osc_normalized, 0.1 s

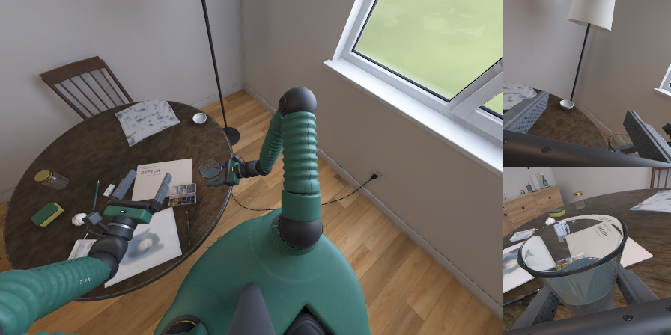R 473 -144 67, 64 67 -37, 72 -69 0, 72. L 486 26 285, 65 -75 -13, -76 -65 2, 110. Base. Head -43 61. Camera 83 -45 788, 36 -33 -87, -68 -73 0

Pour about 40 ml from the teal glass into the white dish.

[0.000, -0.006, -0.001, 0.000, 0.000, 0.000, -0.19, 0.000, -0.007, 0.000, 0.000, 0.000, 0.000, -1.00, 0.056, -0.154, 0.034, 0.000, 0.000]
